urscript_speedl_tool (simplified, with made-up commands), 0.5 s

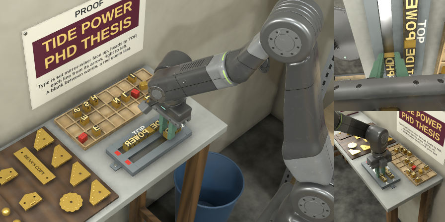R 90 1112 1009, 0 100 0, -70 0 71, 20. Camera 1149, 6 71 70, 100 -8 0

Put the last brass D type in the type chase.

speedl(in_tool([-0.004, 0.000, 0.006, 0.00, 0.01, 0.00]), a=5)
rq_move(174)
